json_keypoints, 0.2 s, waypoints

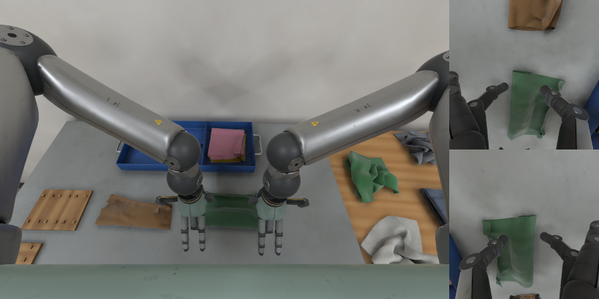R 306 -123 67, -2 -1 -100, -100 -1 2, 55, tips 0 -37 145, 23 103 129, 0 35 147, -23 103 129. L 317 86 62, -2 0 -100, 100 1 -2, 55, tips 0 37 145, 23 -103 129, 0 -35 147, -23 -103 129. Base. Head 0 54. Camera 128 0 671, 58 0 -81, 0 -100 0
{"right": {"points": [309.1, -122.2, 187.3, 343.6, -122.6, 66.4, 268.8, -123.2, 68.2], "thumb": [0.0, -37.2, 145.0], "index": [23.0, 102.8, 129.0], "middle": [0.0, 35.4, 146.8], "ring": [-23.0, 102.5, 129.0]}, "left": {"points": [319.2, 86.0, 182.2, 354.4, 85.8, 61.6, 279.7, 85.2, 62.9], "thumb": [0.0, 37.2, 144.9], "index": [23.0, -102.5, 128.9], "middle": [0.0, -35.2, 146.9], "ring": [-23.0, -102.6, 129.2]}, "base": [0.0, 0.0, 0.000], "head": [-0.001, 0.949]}

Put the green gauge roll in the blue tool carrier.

{"right": {"points": [310.2, -122.2, 181.7, 341.8, -122.8, 60.9, 272.5, -123.1, 62.6], "thumb": [0.0, -33.7, 144.5], "index": [23.0, 101.8, 130.0], "middle": [0.0, 30.4, 145.8], "ring": [-23.0, 101.6, 130.0]}, "left": {"points": [319.8, 83.1, 177.6, 352.1, 83.4, 57.0, 283.0, 83.8, 58.3], "thumb": [0.0, 34.2, 144.4], "index": [23.0, -101.6, 129.9], "middle": [0.0, -29.7, 145.9], "ring": [-23.0, -102.5, 129.3]}, "base": [-0.2, 0.0, 0.000], "head": [-0.003, 0.949]}
